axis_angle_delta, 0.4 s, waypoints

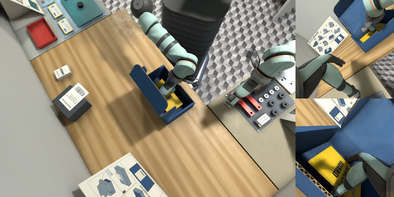R 528 37 22, 1 -1 -100, 85 -53 2, 81, tips 12 -7 104, 18 89 104, 3 89 105. L 464 299 132, 0 -1 -100, -94 35 0, 80, tips 13 7 104, 18 -86 105, 4 -86 105. Base. Camera 809 114 841, -27 -17 -95, -40 92 -5

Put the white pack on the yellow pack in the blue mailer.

right position: 0.0 0.0 3.5; thumb: 0.0 0.0 0.0; index: 0.0 -0.1 0.0; middle: 0.0 0.0 0.0
left position: 0.0 0.0 0.0; gripper: 8.1; thumb: 0.0 0.1 0.0; index: 0.0 0.0 0.0; middle: 0.0 0.0 0.0
base: 0.0 0.0 0.0
